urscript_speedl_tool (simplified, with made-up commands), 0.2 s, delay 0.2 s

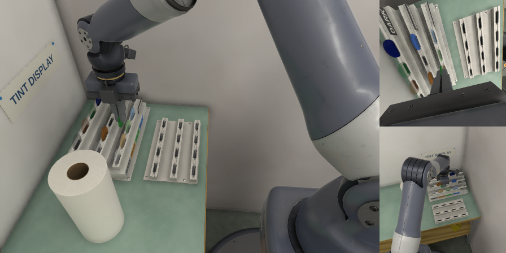R -167 447 477, 1 100 -1, 100 -1 -7, 2. Base. Camera 563, 2 71 71, 100 -3 0

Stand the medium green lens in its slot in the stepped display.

speedl(in_tool([0.048, -0.060, 0.050, 0.00, 0.00, 0.00]), a=5)
rq_move(255)
set_base([0.000, 0.000, 0.00])
